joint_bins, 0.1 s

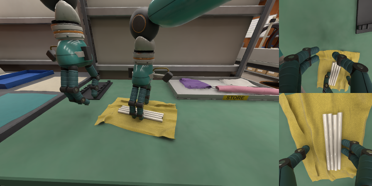R joints 101 29 -99 77 102 -67 -94, 489 -12 18, 0 0 -100, -94 35 0, 76, tips 0 -47 145, 12 45 146, -12 46 146. L joints 109 55 -108 98 -70 61 41, 466 152 74, -2 -6 -100, 97 -26 0, 30, tips 0 25 146, 12 -23 147, -12 -23 147. Torso joints 484. Base. Head 0 26. Camera 200 0 212, 90 0 -44, 0 -100 0

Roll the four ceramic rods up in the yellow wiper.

128 128 128 126 128 128 126 152 128 128 128 128 128 128 128 128 128 128 128 128 128 128 128 128 61 128 128 128 128 128 128 128 128 128 128 128 128 128 128 128
